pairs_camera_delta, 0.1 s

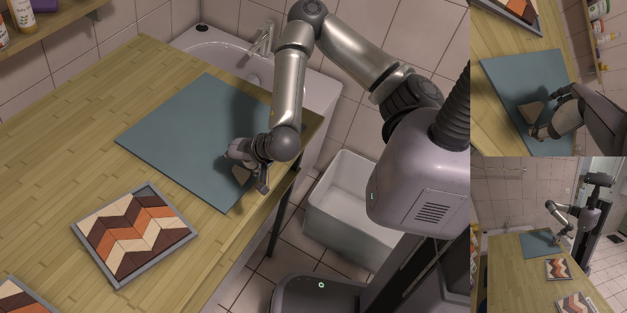R 16 23 1021, 8 44 90, -87 -41 27, 39, tips 13 4 104, 13 75 106, 6 36 62, -8 34 55. Base. Camera 1618, 8 -66 -75

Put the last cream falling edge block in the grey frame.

position x=-1 y=+8 z=+10 grip=-5 thumb thumb_x=-1 thumb_y=+4 thumb_z=+1 index index_x=+0 index_y=-3 index_z=+0 middle middle_x=+0 middle_y=+0 middle_z=+0 ring ring_x=+0 ring_y=+0 ring_z=+0
